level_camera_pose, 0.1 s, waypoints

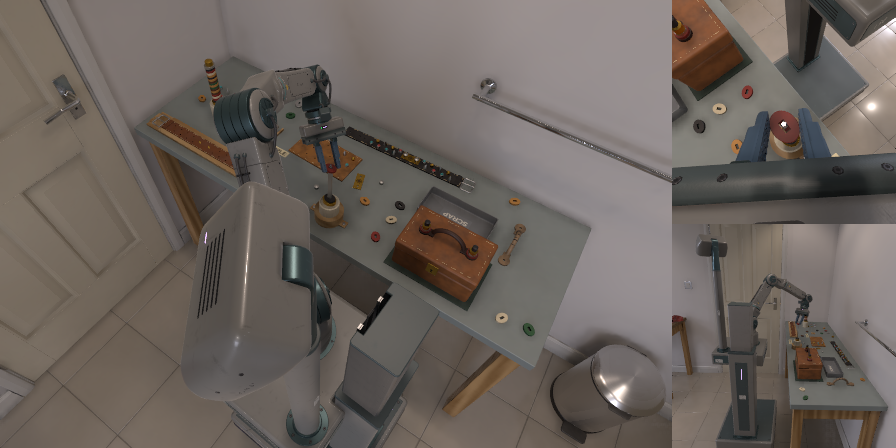R 14 883 797, 25 78 -57, -92 1 -38, 29. Base. Camera 1118, 3 82 57, 100 -3 0
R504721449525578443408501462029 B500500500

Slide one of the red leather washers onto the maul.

R504730449525578443408501462019
